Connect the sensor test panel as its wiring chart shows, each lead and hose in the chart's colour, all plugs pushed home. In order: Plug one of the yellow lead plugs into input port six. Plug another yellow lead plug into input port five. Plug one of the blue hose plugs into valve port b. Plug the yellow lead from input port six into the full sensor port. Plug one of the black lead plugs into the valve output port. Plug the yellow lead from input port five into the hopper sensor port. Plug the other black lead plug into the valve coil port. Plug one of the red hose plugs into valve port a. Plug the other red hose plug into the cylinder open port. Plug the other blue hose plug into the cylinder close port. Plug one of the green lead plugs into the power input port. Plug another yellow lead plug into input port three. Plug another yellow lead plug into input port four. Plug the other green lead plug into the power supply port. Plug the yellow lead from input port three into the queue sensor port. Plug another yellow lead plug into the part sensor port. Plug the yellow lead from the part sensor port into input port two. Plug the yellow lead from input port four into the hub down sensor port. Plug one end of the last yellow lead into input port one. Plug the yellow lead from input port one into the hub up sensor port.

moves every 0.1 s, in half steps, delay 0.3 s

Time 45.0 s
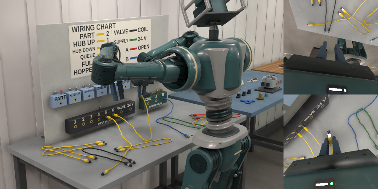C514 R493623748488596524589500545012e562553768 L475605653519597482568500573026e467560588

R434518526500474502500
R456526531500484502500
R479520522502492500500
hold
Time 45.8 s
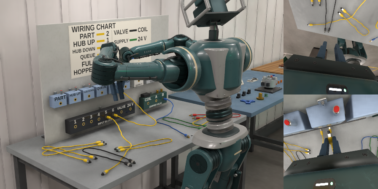C514 R470620750480596519568500574012e552559759 L476605653519597482568500573026e467560588

hold
hold
hold
hold
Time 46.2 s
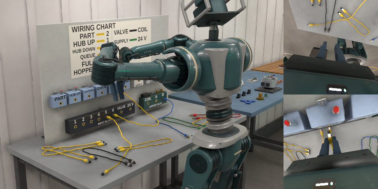C514 R470620750480596519568499574012e552559759 L476605653519597482568500573026e467560588

hold
hold
hold
hold
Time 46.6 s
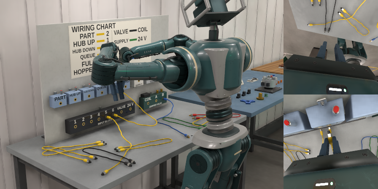C514 R470620750480596519568499574012e552559759 L476605653519597482568500573026e467560588

hold
hold
R499498510500500502500
R496496518
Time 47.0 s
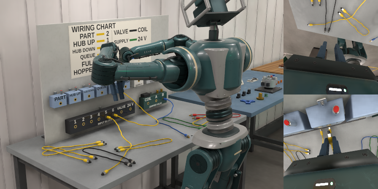C514 R470620750480596519568499574012e552559759 L476605653519597482568500573026e467560588

R494496517498502502500
R493498509
R491500507500500500500
R491500507
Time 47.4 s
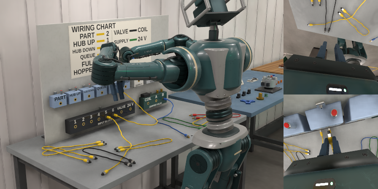C514 R469620752479596519568500573012e552559759 L476605653519597482568500573026e467560588

hold
hold
hold
hold
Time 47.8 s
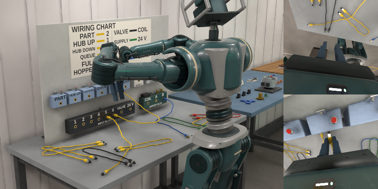C514 R468620753480596518568501573012e551559758 L476605653519597482568500573026e467560588

hold
hold
R493500507
R489500511
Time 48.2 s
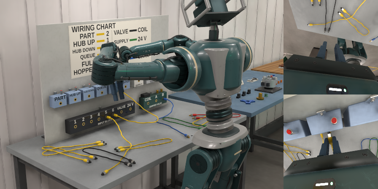C514 R468620753480596518568501573012e551559758 L476605653519597482568500573026e467560588

R486500514
R486500514
R486500514
hold
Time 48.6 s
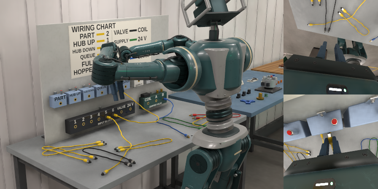C514 R467620754480596518568500573012e551560757 L476604653518597482568500573026e467560588

R500500502
R504500498
R506500497
hold
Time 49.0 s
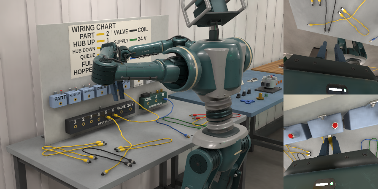C514 R467620755480597517568500573012e550560757 L476605653519597482568500573026e467560588

hold
R506500497500500498511
hold
hold
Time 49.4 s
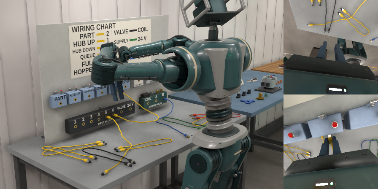C514 R467620755479596518568501573012e551559758 L475605653519597482568500573026e467560588

R500500500
R502496498498502498503 L498502500500496500500
R518476488495502495500 L496510503504480502500
R539454478493500493500 L491518509505462509500
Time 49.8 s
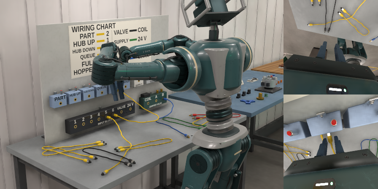C514 R468620754479596519568500573023e551559758 L476605653519597482568500573026e467560588

R579446479489500489500 L486528512507442513500
R614454491486500484500e569458561 L480534514508426517500
R636470510486500482500 L476538513506418521500
R643486521486500484500 L475538509504416521500
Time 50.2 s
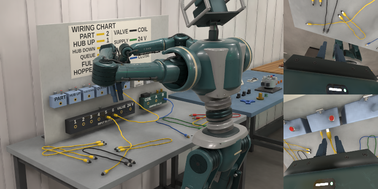C514 R473613751483597515568501573026e556554763 L474607654518598488553501585026e468562585

R644494527486500484500 L472538501501416522500
R644496527488500484500 L473538493497416522500
R644496527488500484500 L472538485494416519500
R644496527488500484500 L471538476492416519500
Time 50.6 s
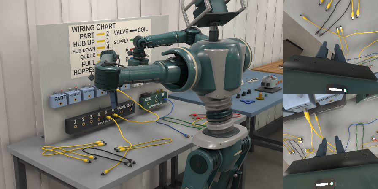C514 R501608753493600505568501573026e577550778 L469615657507600500496500600026e471565581

R644496529488500484500 L470536468488416519500e502500500
R644496529488500484500 L469536458486416516500e502500500
R644494527486500484500 L468536446484416514500e504504498
R642496527486500484500 L468538434481416510500e507508495
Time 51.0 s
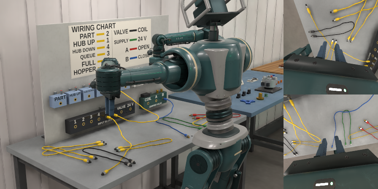C514 R531607758502600497568501573026e603551786 L463623653493600495440500580026e471566581

R636494526488500484500 L467536422479416508500e509508489
R624496525490500487500 L468536414479416506500e512508483
R604496521491500489500 L467536405480416502500
R581498516493500491500 L468536399478418497500
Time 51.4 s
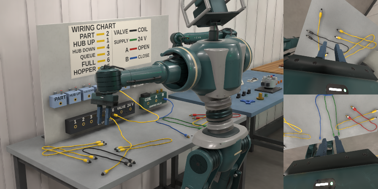C514 R560606763512599488568501573026e629556785 L456631641493597478405500530026e472567579

R543498509 L469534404480420496500
R514500504498498496500 L474532412483426494500
R502500500 L478526429487440494500
L484518452491460495500
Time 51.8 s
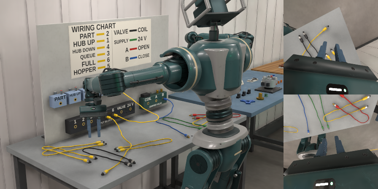C514 R580605766517597482568501573026e645560780 L449639621512593464405500470026e475568575

L493508477494480497500
hold
L500500500500500500500
hold
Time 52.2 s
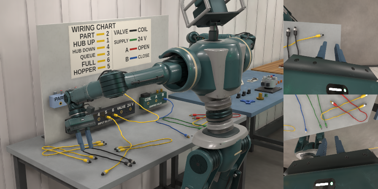C514 R581605767519597482568500574026e644560780 L445644607530588464424500435026e475569575

L500500500
B499497500
B499492500
B498486500
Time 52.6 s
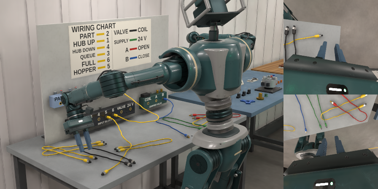C514 R581605767519597482568500574026e644560780 L445644607530588464424500435026e476569575

B497481499
B496477499
B496473500
B495469500
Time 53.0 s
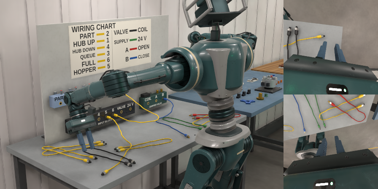C514 R585605770519597482568500574026e648560784 L449644611530588464424500435026e480569578

B494466500
B494464500
B494463500
B494463500
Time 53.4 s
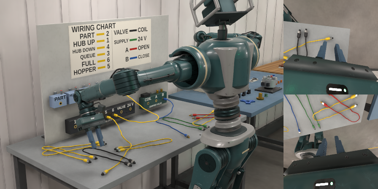C514 R595605778519597482568500574026e659560791 L459644619530588464424500435026e490569586

B494463500
B495464500
B495466499
B495470499
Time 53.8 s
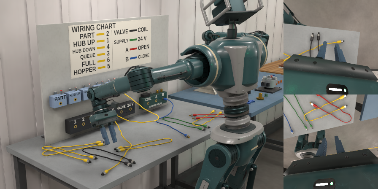C514 R608605787519597482568500574026e671560801 L471644628530588464424500435026e502569596

B495474500
B496478500
B497482500
B498487500
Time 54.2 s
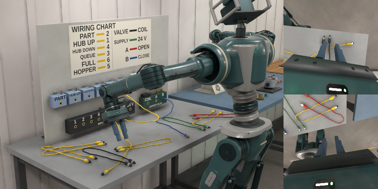C514 R618605796519597482568501573026e682560809 L482644637530588464424500435026e513569604

B499493500
hold
hold
hold
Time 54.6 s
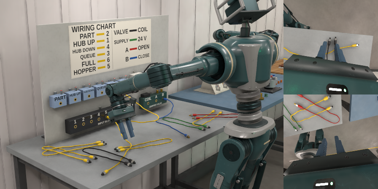C514 R623605799519597482568501573026e686560813 L487644641530588464424500436026e517569608

hold
hold
L502532496
L503562492500498500500
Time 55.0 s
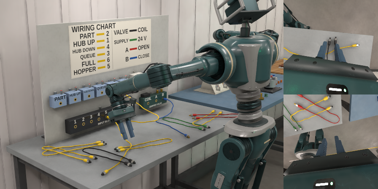C514 R623605799519597482568500573026e686560813 L486644640530588464424500435026e517569608

L505574493
L503562494
L502538496
hold
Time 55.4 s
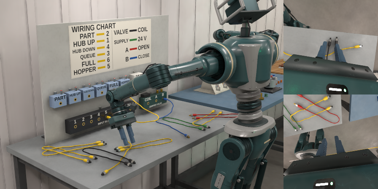C514 R623605799519597482568500573026e686560813 L487654639531588464424500435026e515570610

hold
hold
hold
L503520494
L505538491
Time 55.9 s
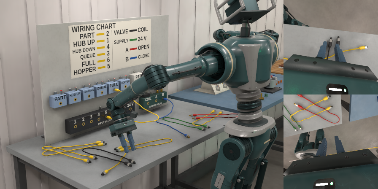C514 R623605799519597482568500573026e686560813 L487659639530588464424500435026e514571612

L503546492
L500540500
L500532500
L502522500
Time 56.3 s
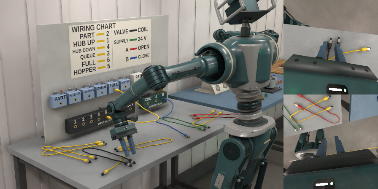C514 R623605799519597482568500573026e686560813 L488665638531588464424500435026e513572613

L500514500
L500508500
L500504500
hold
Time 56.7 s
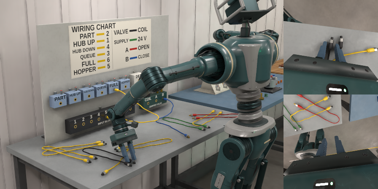C514 R623605799519597482568500573026e686560813 L488670638530588464424500435026e512574616

hold
L500504500500498500474
hold
L500504500500500500500
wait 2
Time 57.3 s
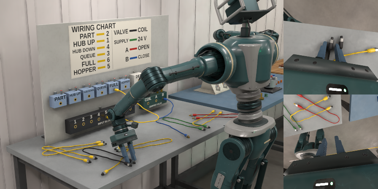C514 R623605799519597482568501573026e686560813 L488670638531588465425500434018e511574616

hold
hold
hold
L498472502500502500500
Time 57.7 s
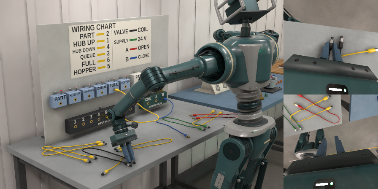C514 R623605799519597482568501573026e686560813 L488670638531588464425500434012e511574616

L493438505500508500500
L479406526500530500500
L464392548500554500500
L450390566500574500500
L442396578500586498500e474482533
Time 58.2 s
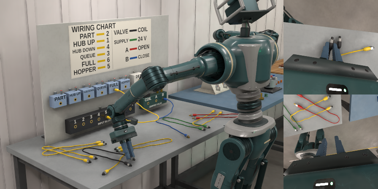C514 R623605799519597482568500573026e686560813 L487662639529588463422500438012e514571613

L438402583498590500500e469480541
L435400587500592500500e475478541
L437402587500592500500e479476538
L441404590500592500500
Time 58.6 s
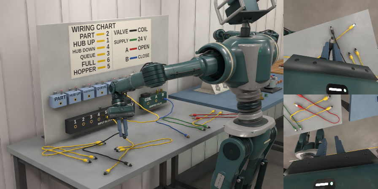C514 R623605799519597482568500573026e686560813 L476640653506589454401500488012e510568618

L460412598500592500500
L487424607500592500500
L527448612500586500500
L561472612500576500500
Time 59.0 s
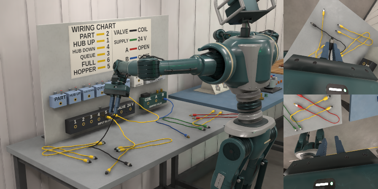C514 R623605799519597482568500573026e686560813 L464619672476588460414500552012e506563625

L583486613500572500500e488480537
L592494610502566498500e485484542
L594496608502564498500e484488552
L596498608500564498500e484484567
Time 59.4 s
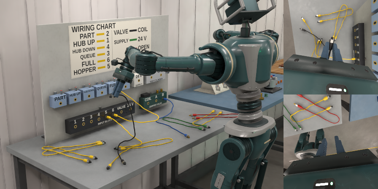C514 R623605799519597482568500573026e686560813 L472609695457588481459500591012e503559632

L596500610500566498500
L596502610500564498500
L585520611502562498500
L569546611502558498500
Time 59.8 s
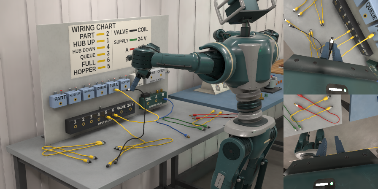C514 R623605799519597482568500573026e686560813 L495608721453588505513501599012e500556646

L540576603502548498500
L513598594500538500500e499540572
L483602589502532500500e503544561
L454586583502526500500
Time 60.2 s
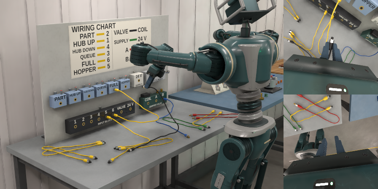C514 R623605799519597482568500573026e686560813 L509614741459588522548500588012e499559663

L414550564504516502500
L389518539505508505500
L406536491
L441574455503498504500
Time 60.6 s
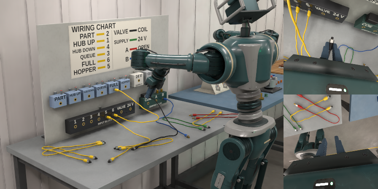C514 R623605799519597482568500573026e686560813 L504633759465588531566501575012e499567674

L456588463
L457578493502498502500
L458558517
L463538524
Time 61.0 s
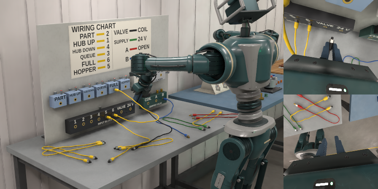C514 R623605799519597482568500573026e686560813 L488643757463586534568500574012e499573668

L478518517502500500500
L491504507
hold
hold
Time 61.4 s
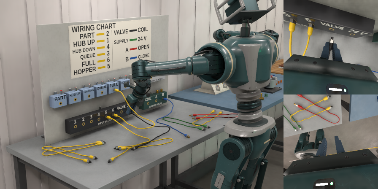C514 R623605799519597482568500573026e686560813 L480654761462586534567500574012e500578673

hold
hold
hold
hold
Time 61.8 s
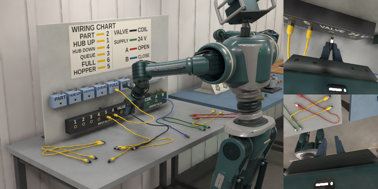C514 R623605799519597482568500573026e686560813 L479654761462586535567500574012e500578673

hold
hold
L490500501500502500500
L480498502500504500500
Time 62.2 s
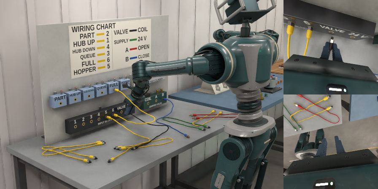C514 R623605799519597482568500573026e686560813 L479654761462586535567500574012e500578673

L481498504
L489498507
L493500507
L491500507
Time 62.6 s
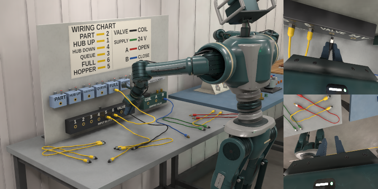C514 R623605799519597482568500573026e686560813 L477654761463586535569500573012e500578673

hold
hold
hold
hold
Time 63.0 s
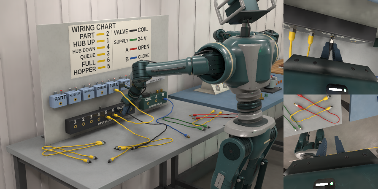C514 R623605799519597482568500573026e686560813 L475654763463586535569500573012e500578674

hold
hold
L493500507
L491500511
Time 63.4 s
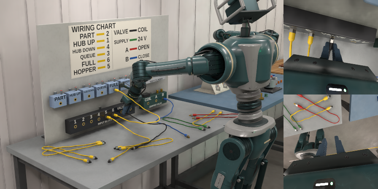C514 R623605799519597482568500573026e686560813 L475654763463586535569500573012e500578674

L488500513
L486500514
L486500512
hold
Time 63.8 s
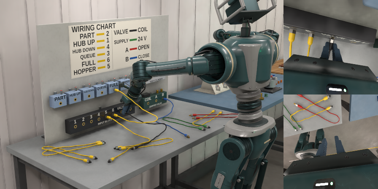C514 R623605799519597482568500573026e686560813 L475654763463586535568500573012e501578675

L500500502
L506500497
L507500495
hold
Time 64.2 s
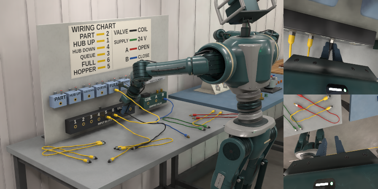C514 R623605799519597482568500573026e686560813 L474654764463586535569500573012e501578676

hold
hold
hold
hold
